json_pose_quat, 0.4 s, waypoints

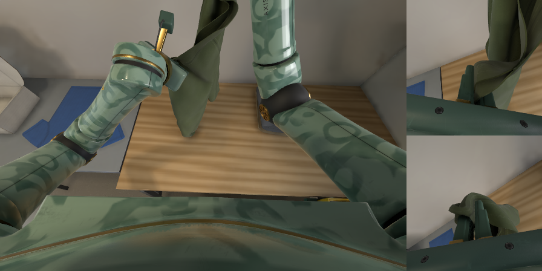R 578 -37 1320, 76 9 -64, -23 -89 -39, 4. L 485 94 1176, 84 -7 -53, -35 -82 -45, 4. Base. Camera 103 1 1455, 49 1 -87, 2 -100 0
{"right": {"position": [0.578, -0.037, 1.320], "rotation": [0.135, -0.886, 0.193, -0.400], "gripper": 0.004}, "left": {"position": [0.485, 0.094, 1.176], "rotation": [0.114, -0.830, 0.278, -0.470], "gripper": 0.004}, "base": [0.000, 0.000, 0.000]}

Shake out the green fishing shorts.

{"right": {"position": [0.574, -0.057, 1.314], "rotation": [0.190, -0.873, 0.201, -0.401], "gripper": 0.007}, "left": {"position": [0.484, 0.132, 1.216], "rotation": [0.166, -0.787, 0.400, -0.440], "gripper": 0.006}, "base": [0.001, -0.001, 0.000]}
